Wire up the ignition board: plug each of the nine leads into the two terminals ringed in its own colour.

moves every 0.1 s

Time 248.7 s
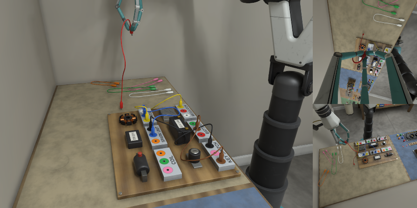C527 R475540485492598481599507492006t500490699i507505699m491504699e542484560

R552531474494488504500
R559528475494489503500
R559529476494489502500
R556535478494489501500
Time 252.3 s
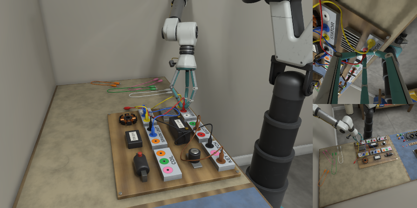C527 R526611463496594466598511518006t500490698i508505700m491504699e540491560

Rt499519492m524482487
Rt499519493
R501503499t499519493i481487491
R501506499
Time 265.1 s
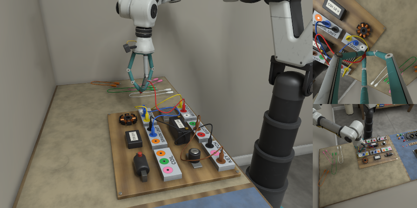C527 R483593464493600499468499595007t500491698i505506699m488504699e519504546

R536495468499463491500t500511496m516490493
R535498468499463491500
R535499468500462491500
R535499468501462491500
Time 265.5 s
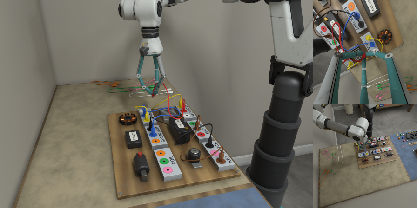C527 R496592453505600497428506569007t500491698i505506699m487503699e513509540

R535499468502462491500e475516468
R536499467503463491500e473517462
R537499466504463492500e471516455
R539499464505463493500
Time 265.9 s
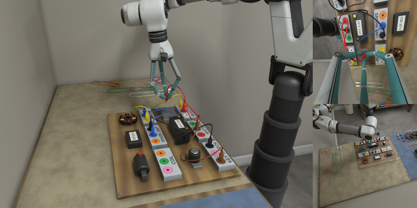C527 R508592442515599505406513533007t500491698i505506699m487503699e503515527

R541500462505463493500
R544502460506464494500
R546505459506467495500m518492493
R544510462505474497500
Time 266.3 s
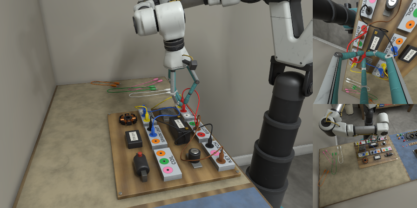C527 R522592430517597518402519494007t500491698i505506699m487503699e494522504

R539515466503482498500
R531520474502490499500
R524522481
R516521488
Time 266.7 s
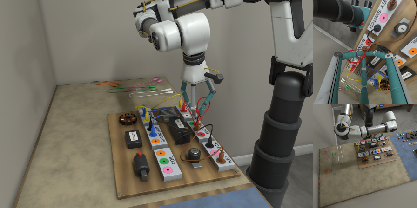C527 R532598421516596524405521479007t500491698i505506699m488503699e491529487

R511517492i486487492
R506511496t500512496i486488493m518494494
R504505498
hold
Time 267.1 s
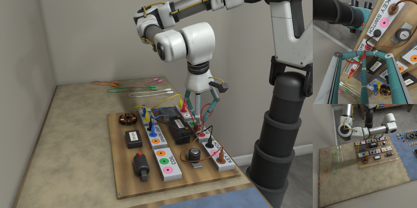C527 R535603419516596524405521479007t500491698i505506699m488504699e492532484

hold
hold
R502504499501499502500
R503509498501497504500
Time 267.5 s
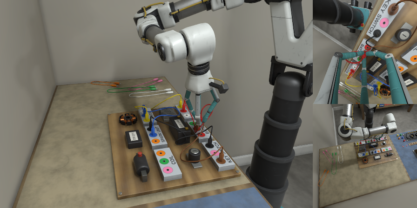C527 R535604419515596524405520478007t500491698i505506699m488504699e492532484

R504512498
R505512497
R506510497501500501500
R506508497
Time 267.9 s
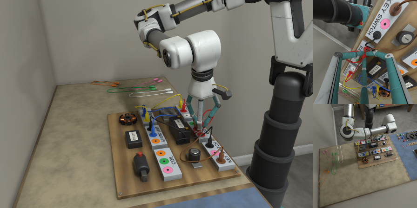C527 R536608418512596526404518477007t500491698i505506699m488504699e493534481

R505506497
R503506498
R502506499
R501507500
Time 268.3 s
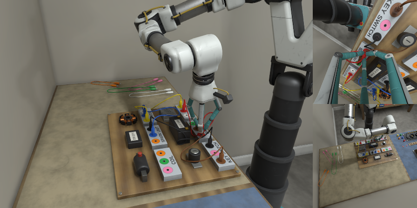C527 R536610418512596526404518477007t500491698i505506699m488504699e493535480

hold
hold
R501501500t500514495i484487492m520492492
Rt500516494i481486490m522490491
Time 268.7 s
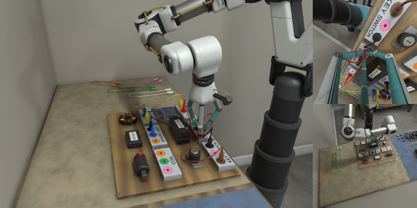C527 R536611418512596526404518477007t500491698i505506699m488504699e493536480

Rt500518493i479484489m524489490
hold
R502502500
R502505500
